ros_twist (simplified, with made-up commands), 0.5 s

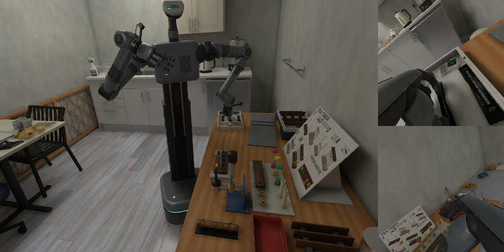R 513 -100 547, -6 83 -55, 100 6 -2, 96, tips 17 -13 122, 29 106 123, 6 107 125, -18 107 121. L 24 386 9, 0 0 -100, 98 -21 0, 26, tips 17 -17 107, 27 -75 109, 6 -44 75, -13 -40 67. Base. Camera 1488 -211 662, -90 17 -41, 21 98 -6

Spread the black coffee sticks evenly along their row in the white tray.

right_twist: {linear: {x: 0.000, y: 0.000, z: 0.000}, angular: {x: 0.00, y: 0.00, z: 0.00}}
right_gripper: {position: 0.096}
right_thumb: {thumb_x: 0.000, thumb_y: 0.000, thumb_z: 0.000}
right_index: {index_x: 0.000, index_y: 0.000, index_z: 0.000}
right_middle: {middle_x: 0.000, middle_y: 0.000, middle_z: 0.000}
right_ring: {ring_x: 0.000, ring_y: 0.000, ring_z: 0.000}
left_twist: {linear: {x: -0.001, y: -0.001, z: 0.000}, angular: {x: 0.00, y: 0.00, z: -0.16}}
left_gripper: {position: 0.026}
left_thumb: {thumb_x: 0.000, thumb_y: 0.000, thumb_z: 0.000}
left_index: {index_x: 0.000, index_y: 0.000, index_z: 0.000}
left_middle: {middle_x: 0.000, middle_y: 0.000, middle_z: 0.000}
left_ring: {ring_x: 0.000, ring_y: 0.000, ring_z: 0.000}
cmd_vel: {linear: {x: 0.000, y: 0.000}, angular: {z: 0.000}}
